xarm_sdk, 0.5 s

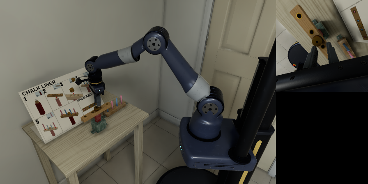R 616 -116 176, 3 2 -100, 55 -84 0, 25. Base. Camera 333 759 813, 6 -84 -54, -100 -7 0
arm.set_servo_cartesian([616.1, -116.0, 175.8, -179.8, -2.1, 33.1])
arm.set_gripper_position(194)
base.move(0.0, 0.0, 0.0)

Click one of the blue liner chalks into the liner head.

arm.set_servo_cartesian([577.3, -217.9, 190.8, -179.4, -18.1, 34.8])
